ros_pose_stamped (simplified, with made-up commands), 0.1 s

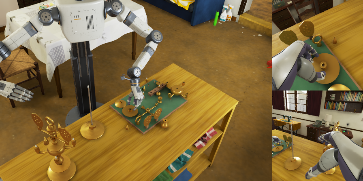R 550 -425 1178, 2 69 -72, 79 44 44, 96, tips 15 -12 123, 21 106 124, 4 106 125, -13 107 122, -28 104 102. L 552 177 886, 10 -36 -93, -97 -25 0, 30, tips 15 -15 124, 15 -78 125, 6 -43 74, -10 -40 66, -22 -39 60. Base. Camera 1721 -324 2156, -68 31 -66, 38 93 4
right_pose: {position: {x: 0.5504, y: -0.4254, z: 1.1783}, orientation: {x: -0.409, y: -0.834, z: -0.338, w: 0.155}}
right_gripper: {position: 0.0960}
right_thumb: {thumb_x: 0.0150, thumb_y: -0.0121, thumb_z: 0.1231}
right_index: {index_x: 0.0211, index_y: 0.1057, index_z: 0.1242}
right_middle: {middle_x: 0.0040, middle_y: 0.1063, middle_z: 0.1253}
right_ring: {ring_x: -0.0125, ring_y: 0.1067, ring_z: 0.1216}
right_little: {little_x: -0.0281, little_y: 0.1044, little_z: 0.1022}
left_pose: {position: {x: 0.5521, y: 0.1766, z: 0.8857}, orientation: {x: 0.776, y: -0.601, z: 0.153, w: 0.116}}
left_gripper: {position: 0.0302}
left_thumb: {thumb_x: 0.0147, thumb_y: -0.0152, thumb_z: 0.1240}
left_index: {index_x: 0.0150, index_y: -0.0776, index_z: 0.1252}
left_middle: {middle_x: 0.0061, middle_y: -0.0432, middle_z: 0.0739}
left_ring: {ring_x: -0.0099, ring_y: -0.0403, ring_z: 0.0660}
left_little: {little_x: -0.0217, little_y: -0.0389, little_z: 0.0597}
base: {forward: 0.0000, left: 0.0000, turn_left: 0.000}

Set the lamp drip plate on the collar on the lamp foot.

right_pose: {position: {x: 0.5503, y: -0.4254, z: 1.1784}, orientation: {x: -0.409, y: -0.834, z: -0.337, w: 0.155}}
left_pose: {position: {x: 0.5519, y: 0.1723, z: 0.8742}, orientation: {x: 0.776, y: -0.601, z: 0.153, w: 0.116}}
left_gripper: {position: 0.0244}
left_thumb: {thumb_x: 0.0147, thumb_y: -0.0195, thumb_z: 0.1240}
left_index: {index_x: 0.0150, index_y: -0.0733, index_z: 0.1252}
left_middle: {middle_x: 0.0061, middle_y: -0.0432, middle_z: 0.0736}
left_ring: {ring_x: -0.0099, ring_y: -0.0403, ring_z: 0.0659}
left_little: {little_x: -0.0211, little_y: -0.0393, little_z: 0.0594}
base: {forward: 0.0000, left: -0.0001, turn_left: 0.000}
